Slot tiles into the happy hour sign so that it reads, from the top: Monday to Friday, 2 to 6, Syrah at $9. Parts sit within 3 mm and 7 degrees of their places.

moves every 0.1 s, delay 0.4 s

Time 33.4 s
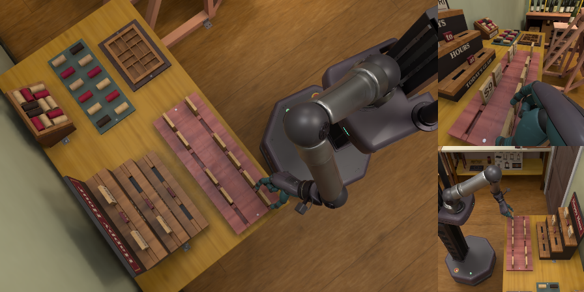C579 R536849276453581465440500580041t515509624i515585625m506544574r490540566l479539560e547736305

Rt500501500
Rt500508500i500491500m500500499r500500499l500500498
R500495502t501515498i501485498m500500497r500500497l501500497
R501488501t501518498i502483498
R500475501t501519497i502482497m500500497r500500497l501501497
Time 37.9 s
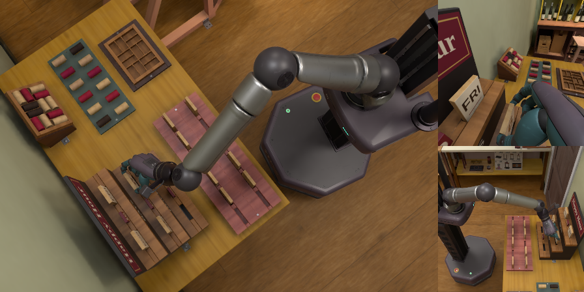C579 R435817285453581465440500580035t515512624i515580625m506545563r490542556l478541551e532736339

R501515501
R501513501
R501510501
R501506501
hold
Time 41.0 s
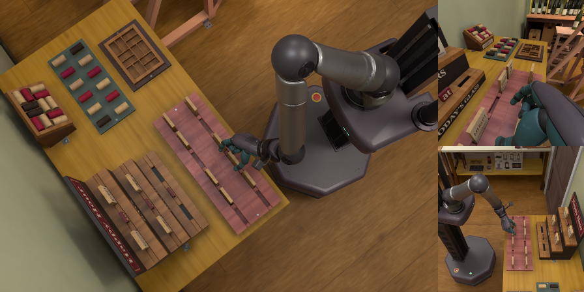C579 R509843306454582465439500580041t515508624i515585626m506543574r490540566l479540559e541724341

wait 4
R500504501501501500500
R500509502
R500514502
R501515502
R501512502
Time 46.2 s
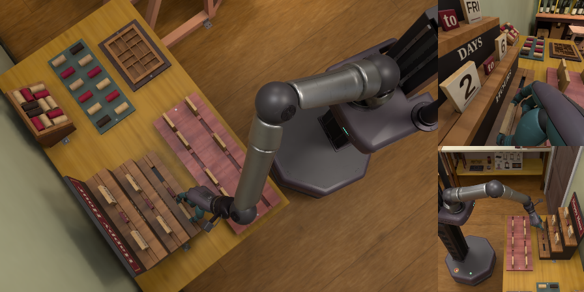C579 R472846265454582466440500580035t515512624i514580625m506545563r490542556l478542551e533744321

R503495503t500498500i500502500
R506491505t500496500i500504500
R514486509
R523483514t500497500
R538485518t500499500i500501500m500499504r500500503l500499503e509477512
R550490521m500498507r500499504
R558497521t500501500m500498507r500498508l501498506
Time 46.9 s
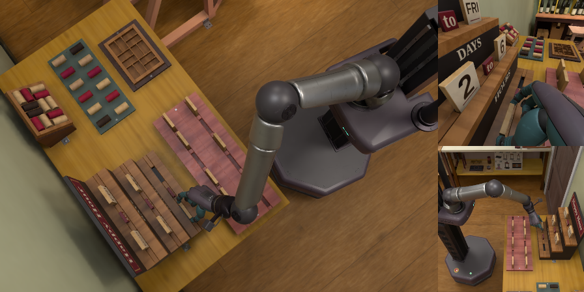C579 R473845266454582466440500580040t515509624i514583625m506545563r490542556l478542551e533743322

R559503521m500500506l501499504
R554509518500500499500m500501505l500500503
R544512515r500500502l500500502
R531513511r500500502
R520512507
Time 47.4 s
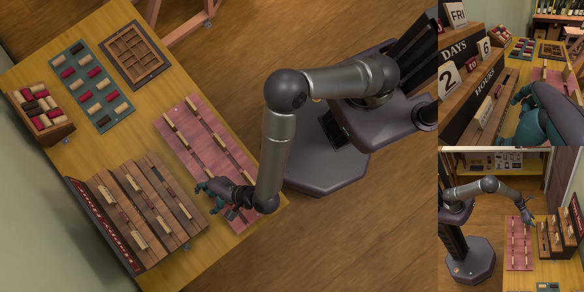C579 R490841272454582465440500580041t515508624i515585625m506542570r490540562l478540556e537734325

R511508504l501500501
hold
hold
Rl500499501
hold
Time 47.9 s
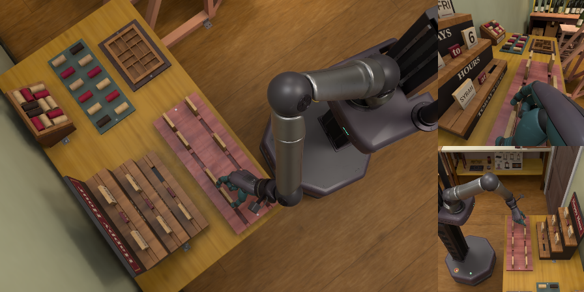C579 R505846277455582465440500580041t515508624i515585625m506544574r490540566l478540558e539733323

hold
hold
hold
hold
hold
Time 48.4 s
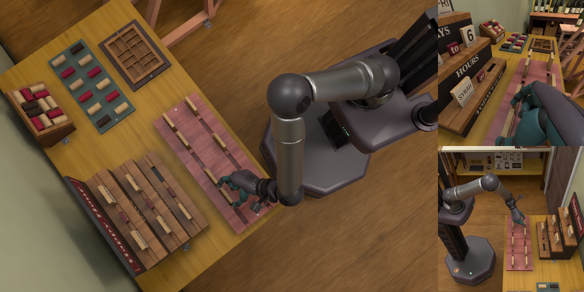C579 R506847277455582466440500580041t515508624i515585625m506544574r490540566l478539560e539733322

R499504502
R499509503
R499513503500500501500
R500514503
R501512502
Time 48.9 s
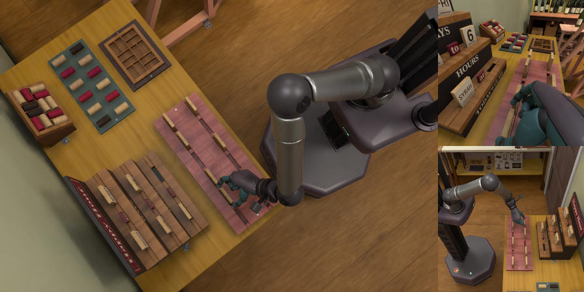C579 R506847277455582466440500580041t515508624i515585625m506544574r490540566l478539560e539733322

R501508501t500504500i500495500
R501505501
Rt500504500i500495500
Rt500501500i501499500
Rt500507500i501493500m500500499r500500499l501501499
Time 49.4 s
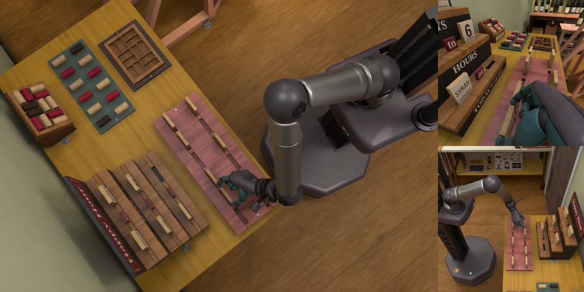C579 R505851278454582466440500580041t515508624i515585625m506544574r490540566l478539560e537737321

R500495501t501514499i502486499m500500497r500500497l501500497
R500488501t501518498i502482498
R500475501m500500497r500500497l501500497
R500462502t501519497i501482497m500500497r500500497l501501497e511473518
R497448503m500500497
R493439505t501518498m500500497r500500497l500500498
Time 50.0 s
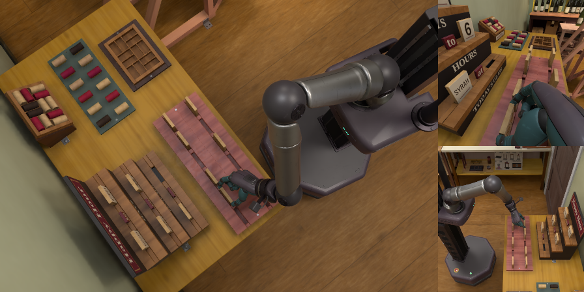C579 R505852278454582466440500580036t515511625i515580625m506544573r490540565l479539559e537738320

R486434507m500500497r500501497l500500498
R479434510
R468440514m500500497r500501497l500501498
R457448518
R447463522
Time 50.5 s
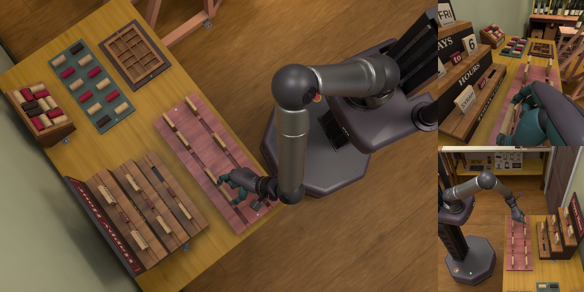C579 R504837278454582466440500580035t515512624i515580625m506544568r490540561l479540554e542727327

R440478525m500501498r500501499l500501499
R436495526
R435508526e476519516
R437521524r500501499
R440531522
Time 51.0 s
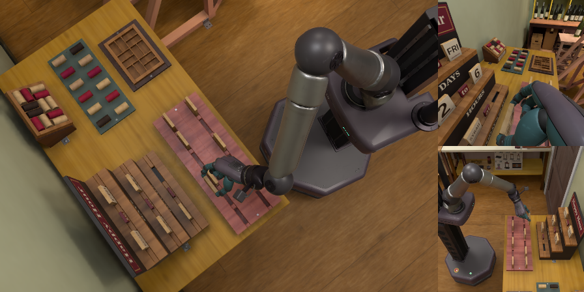C579 R491815283454582466440500580035t515512624i515579625m506544564r490541557l479541552e552713340

R446540518
R452546514
R462546509
R472543505
R483535501
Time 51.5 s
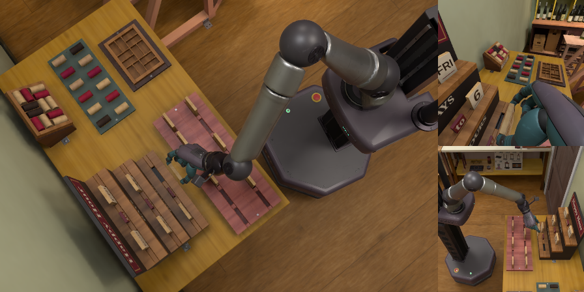C579 R465818293454582466440500580035t515512624i515579625m506545563r490542556l478541551e544720346

R491525500
R497514499
hold
R501502500
Rt502518497r499501500
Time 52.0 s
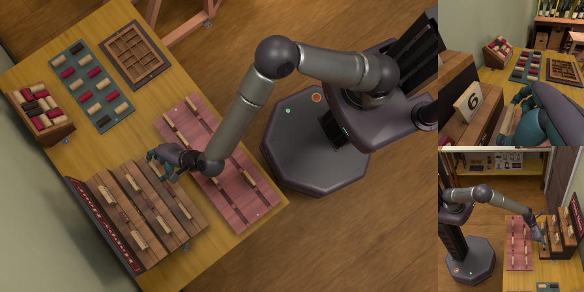C579 R450835297454582466440500580035t515512624i515579625m506545563r490542556l478541551e532735345

hold
hold
R501501501
R501504500
R501508500
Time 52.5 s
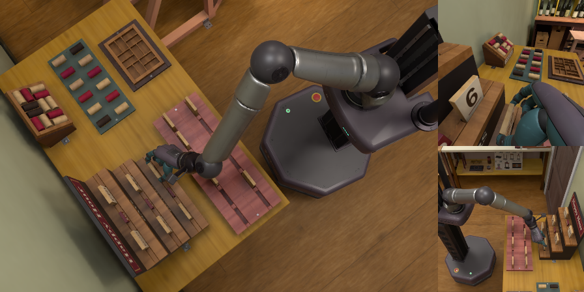C579 R449839296454582466440500580035t515512624i515579625m506545563r490542556l478541551e531738344

R501511500499501500500
R501514501
R501515501
R501514501500500500500
R501512500
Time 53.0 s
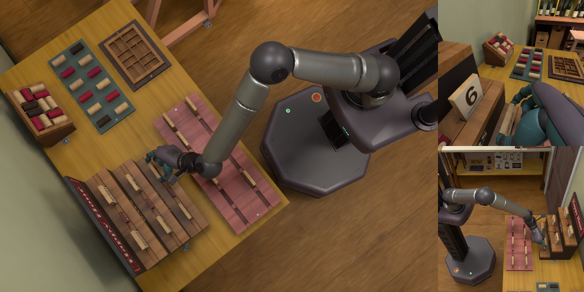C579 R449840296454582466440500580035t516512624i515580625m506545563r490543556l478541551e530739343

R501507500
hold
hold
hold
R500500501t500513499i501486498
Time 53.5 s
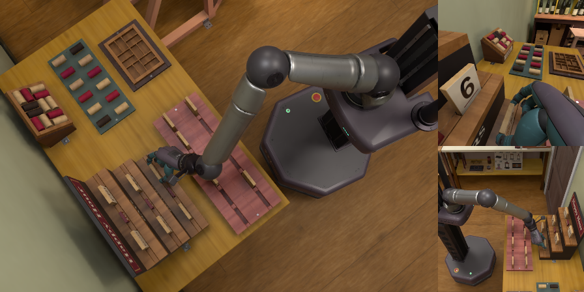C579 R449846296454582466441500580035t516512624i515580625m506545563r490543556l478541551e529742342

R501498501t500505500i500495500
R503495502t500499500i500501500
R506491504t500497500i500504500
R510483508t500496500i500504500
R515475512
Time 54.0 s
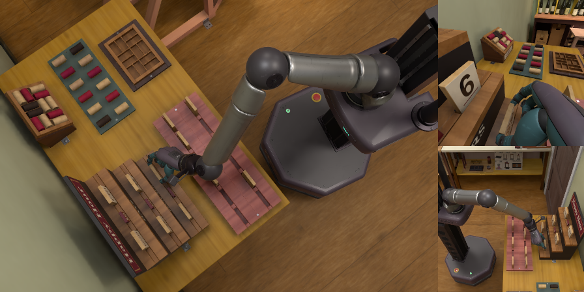C579 R449846296454582466440500580036t516512624i515579625m506545563r490543556l478541551e528743342

R521466517t500499500i500502500m500499503r500499502l500499501e518468518
R527459520m500499507r500500504l501497503e524461521
R532455524t499501500m500498507r500499504l501498505
R535453527m500500506r500498506l501499503
R537456528m500500505r500498505l500500502
